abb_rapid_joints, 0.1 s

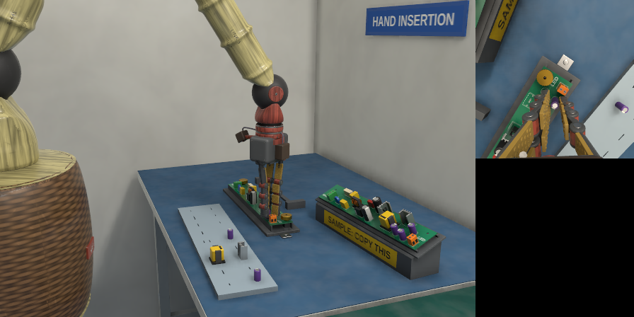R joints -12 28 35 85 0 33 53, 598 119 50, -2 0 -100, -66 -75 1, 15. Torso joints 266. Base. Camera 450 -993 466, 7 97 -25, 100 -7 -2
MoveAbsJ [-11.7,28.2,34.8,84.8,0.1,32.9,52.8], vmax, fine, tool0;
g_MoveTo 15.4;
Set_torso [265.5];
Set_base [0.0,0.0,0.0];

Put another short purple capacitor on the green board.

MoveAbsJ [-11.7,27.1,34.5,85.5,0.1,33.4,52.8], vmax, fine, tool0;
g_MoveTo 25.2;
Set_base [0.1,-0.1,0.0];
